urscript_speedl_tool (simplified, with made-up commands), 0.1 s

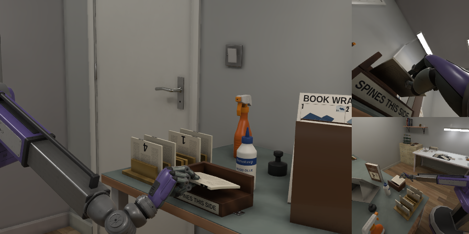R 51 401 1223, 91 8 40, 7 -100 6, 1, tips 15 39 121, 24 55 121, 6 55 123, -8 28 65, -17 31 56. Base. Camera 487, 0 19 98, 100 -1 0

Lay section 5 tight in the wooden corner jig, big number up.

speedl(in_tool([0.027, -0.045, -0.001, 0.00, 0.04, 0.00]), a=5)
rq_move(255)
set_thumb([0.000, 0.000, 0.000])
set_index([0.000, 0.000, 0.000])
set_middle([0.000, 0.000, 0.000])
set_ring([0.000, 0.000, 0.000])
set_little([0.000, 0.000, 0.000])
set_base([0.000, 0.000, 0.00])
